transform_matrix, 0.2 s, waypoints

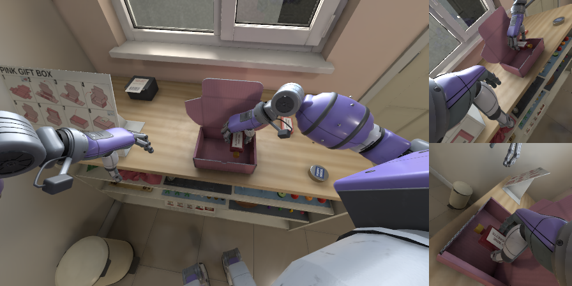R 402 -203 947, 10 -5 -99, 43 90 0, 45, tips 15 15 124, 21 75 126, 5 75 125, -12 75 122. L 363 120 1030, -1 0 -100, -64 77 1, 88, tips 15 4 124, 21 -99 126, 4 -98 126, -12 -99 122. Base. Head -18 54. Camera 110 -23 1391, 56 -18 -81, -31 -95 0
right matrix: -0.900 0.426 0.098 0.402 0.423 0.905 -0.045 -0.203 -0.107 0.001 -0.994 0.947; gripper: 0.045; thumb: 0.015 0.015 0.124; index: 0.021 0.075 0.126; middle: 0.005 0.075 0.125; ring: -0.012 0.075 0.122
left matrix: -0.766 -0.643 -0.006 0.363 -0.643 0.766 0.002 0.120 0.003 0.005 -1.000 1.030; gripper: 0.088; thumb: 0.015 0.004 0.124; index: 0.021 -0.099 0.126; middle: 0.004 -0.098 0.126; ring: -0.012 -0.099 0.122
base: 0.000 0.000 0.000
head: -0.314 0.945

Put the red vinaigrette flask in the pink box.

right matrix: -0.899 0.427 0.099 0.402 0.424 0.904 -0.046 -0.202 -0.109 0.001 -0.994 0.907; gripper: 0.030; thumb: 0.016 0.043 0.118; index: 0.020 0.060 0.122; middle: 0.004 0.067 0.123; ring: -0.012 0.071 0.121
left ring: -0.012 -0.099 0.121
